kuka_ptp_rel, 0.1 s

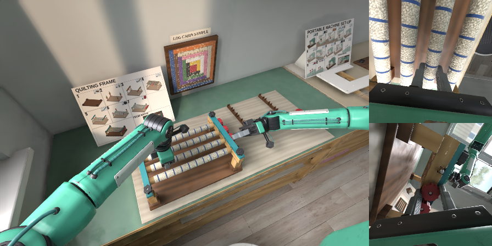R joints 34 80 -62 106 6 49 -67, 506 -312 115, 33 94 -1, -54 20 82, 38. L joints 101 10 -106 83 101 -78 -39, 606 -31 117, 1 2 -100, -94 33 0, 24. Torso joints 578. Base. Camera 296 112 709, 52 -42 -75, -67 -74 -5

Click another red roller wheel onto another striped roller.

R: GRIP(28.3)
L: GRIP(0.1)
